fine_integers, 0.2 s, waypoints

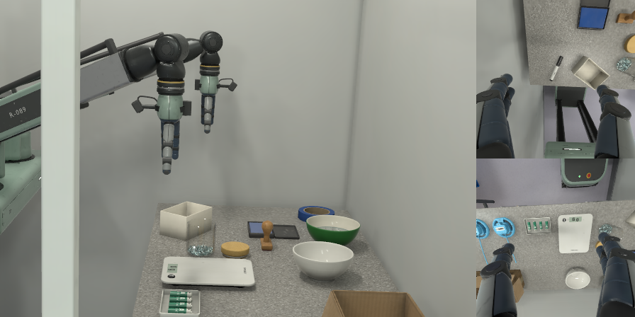R 528 -327 308, 0 0 -100, 0 100 0, 126, tips 0 -75 146, 12 74 147, -12 74 147. L 615 265 289, 0 0 -100, 0 -100 0, 126, tips 0 75 145, 12 -74 147, -12 -74 147. Camera 595 -1936 672, 5 98 -21, 100 -4 5
52804,-32720,30817,0,31384,-17,12610,0,-7487,14560,1151,7360,14675,-1152,7360,14675,61498,26536,28892,-31415,0,3,12610,0,7516,14543,1151,-7410,14652,-1152,-7410,14652

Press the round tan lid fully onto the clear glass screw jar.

52804,-32720,30817,0,31384,-17,12610,0,-7387,14560,1151,7260,14675,-1151,7260,14675,61498,26536,28892,-31415,0,3,12610,0,7516,14543,1151,-7410,14652,-1152,-7410,14652
